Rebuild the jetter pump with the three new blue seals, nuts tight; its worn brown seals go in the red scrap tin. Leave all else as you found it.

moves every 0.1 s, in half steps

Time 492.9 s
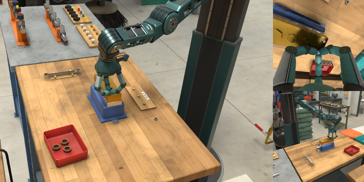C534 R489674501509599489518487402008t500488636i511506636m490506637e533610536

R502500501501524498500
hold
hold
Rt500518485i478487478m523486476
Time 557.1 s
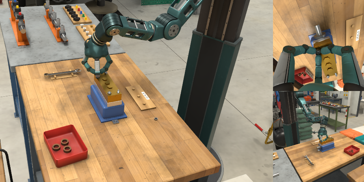C534 R474674534506600501596495471016t500484636i514508636m486508636e542628562

R500500500499390502500
R499500502499432502500
R499500502499476502500
R500500500500496500500
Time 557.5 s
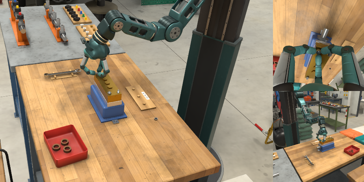C534 R474674534504600504597496523016t500484636i514508636m486508636e545632567

hold
Rt500503500i498499500m502499500
R500500500500502500500t500505500i496498500m504498500
R502500501500508500500i496497500m504498500
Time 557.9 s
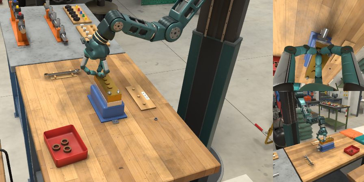C534 R474674534504600504597495523012t500487636i513507637m487507636e545632567

R502500501500530500500t500502500i496497500m504498500
R502502501500560500500t500499500i500500499m504497500
R502502501501588498500t500504497i495497496m505497496
R500502500501608498500
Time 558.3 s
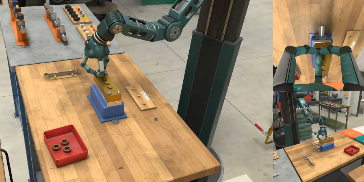C534 R474674534505600501598495482009t500487637i511506636m490506637e543629564

R500502500500616500500m503498496
R500502500500618500500m504497496
R500502500500618500500
R500502500501618498500
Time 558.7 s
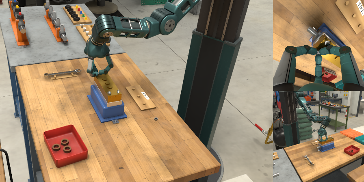C534 R474674534505600496548495412008t500487637i510506636m489506636e535619556

R500502500501618498500t500505497i495497497m505496496
R502502501502610501500
R502500501502568501500t500506496i494496496m507496495
R502500501501524498500
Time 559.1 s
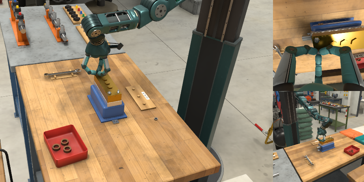C534 R474674534501600495477495403008t500488636i510506636m489506636e525604553

Rt500507496i493495496m508494494
Rt500507495i492495495m509494493
Rt500506496i494496496m507495495
R502502501t500502498i498499498m503498498
R502502501499492502500t500499500i501500500m499500500
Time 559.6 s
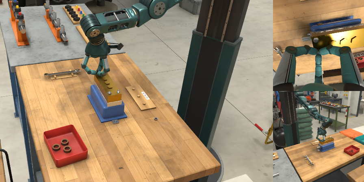C534 R474674534502600495475496403008t500488636i510506636m489506636e524603553

R500502500497462500500t500498500i501501500m499501500
R500502500498430499500t500497500i502501500m498501500
R500502500498404499500t500497500i503502500m498501500
R501502498497390500500i502501500m498501500
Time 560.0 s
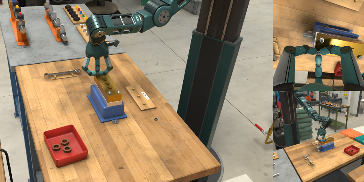C534 R474674534505600495521494402013t500485636i512507636m487507636e530613555

R501500498499384502500
R500500500500382500500
R500500500501382498500
R500500503501382498500
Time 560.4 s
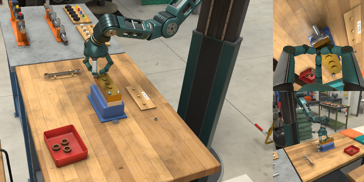C534 R474674534508600501589493454015t500484636i513508636m486508636e540625560

R500500503500382497500
R500500500500390500500
R499500502499432502500
R499500502500476500500
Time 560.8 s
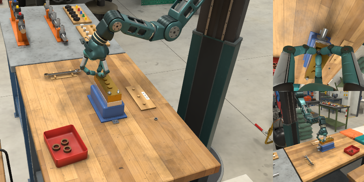C534 R474674534506600506596493526015t500484636i513508636m486508636e544631566

Ri501501501
hold
Rt500503500i498499501m502499500
R500500500500502500500t500505500i496498500m504498500
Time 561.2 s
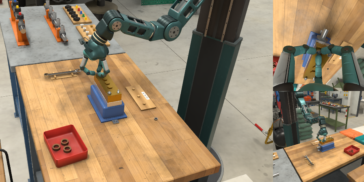C534 R474674534506600507596492527015t500485636i514508637m486508636e543630566

R500502500500508500500i496497500m504498500
R501502498500530500500t500504500i498499500m504498500
R503500500500558500500t500503498i494497496m505497496
R503502500501588498500t500512490i483490484m517490485
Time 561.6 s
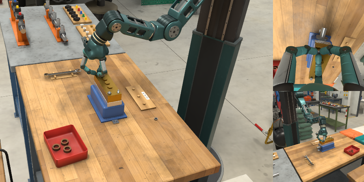C534 R474674534507600505600492505008t500488637i511506637m489506637e543629565

R501502498501608498500t500520481i474485472m525486472
R500502500500616500500t500523479i473484469m527484469
R501502498500618500500
R501502498500620500500
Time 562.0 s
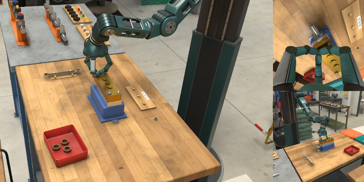C534 R474674534509600497569491429008t500488637i511506636m490506636e536621558

R501502498501620498500t500522478
R501502498501618498500
R501502498501610498500
R503502500501568498500
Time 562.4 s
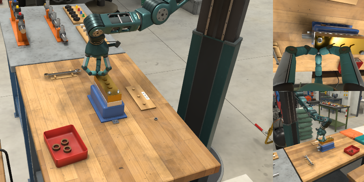C534 R474674534504600492489492401008t500488637i511506636m489506636e526607554

R502500501500524500500
hold
hold
Rt500518484i478487478m522487478
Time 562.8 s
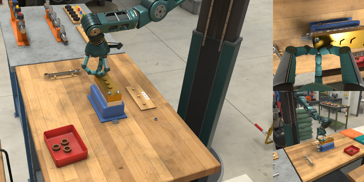C534 R474674534502600491479492403007t500488637i511506636m489506636e525606555

R501502498500498500500t500507495i491495494m509495494
R501502498500496500500t500499500i500500501m500500501
R501502498500492500500t500498500i501501500m499501500
R501502498500470500500t500498500i502501500m498501500
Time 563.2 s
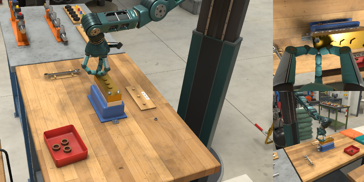C534 R474674534503600492481492402009t500487637i511506637m489506637e525606554

R501502498500444500500t500497500i503502500m498501500
R500502497500414500500t500497500i503502500m497502500
R498500499500392500500t500497500i502501500
R500500500500384500500
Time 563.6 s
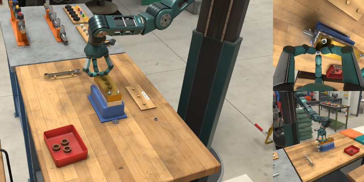C534 R474674533508600495541492409016t500483637i514508637m486508637e532616556

R502500501500382500500
R502500501500382500500
R502500501500382500500t500501500
R500502500500382500500
